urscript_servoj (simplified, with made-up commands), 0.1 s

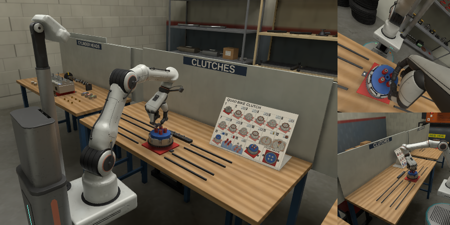R joints -18 26 78 -36 126 157, 543 166 121, 18 -3 -98, -98 7 -18, 0, tips 24 52 154, 31 79 156, 9 64 89, -14 60 79, -31 59 72. Torso joints 389. Base. Camera -380 -932 755, 62 69 -36, 75 -66 2
servoj([-0.3140, 0.4487, 1.3582, -0.6239, 2.2075, 2.7487])
rq_move(255)
set_thumb([0.024, 0.052, 0.154])
set_index([0.031, 0.079, 0.156])
set_middle([0.009, 0.064, 0.089])
set_ring([-0.014, 0.060, 0.079])
set_little([-0.031, 0.059, 0.072])
set_torso([0.389])
set_base([0.000, 0.000, 0.0000])

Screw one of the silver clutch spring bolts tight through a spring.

servoj([-0.2865, 0.4424, 1.3685, -0.5496, 2.1668, 2.8509])
rq_move(254)
set_thumb([0.027, 0.063, 0.149])
set_index([0.029, 0.068, 0.151])
set_ring([-0.014, 0.061, 0.079])
set_little([-0.030, 0.059, 0.073])
set_base([0.000, 0.000, -0.0001])
